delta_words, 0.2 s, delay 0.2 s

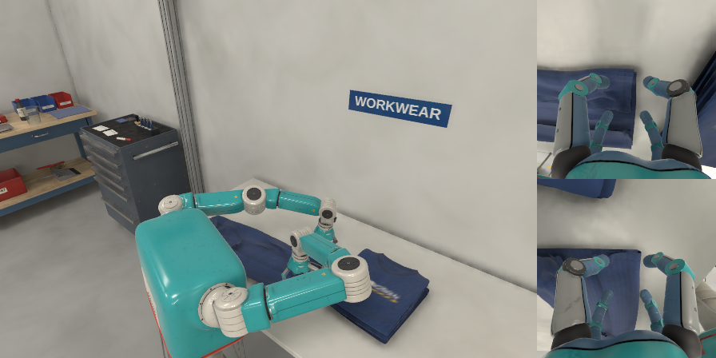R 71 938 909, -8 99 6, -98 -7 -19, 64, tips 0 -39 123, 38 0 123, 0 38 123, -38 0 123. L 188 936 1079, -7 100 6, 98 5 19, 63, tips 0 38 123, 38 0 123, 0 -39 123, -38 0 123. Base. Camera 1014, -2 48 88, 100 4 0

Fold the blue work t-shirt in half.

R right 2 down 20 away 3 open 1t500500500i500500500m500500500r500500500 L left 2 down 20 near 1 open 1t500500500i501500500m500500499r500500500 B500500500
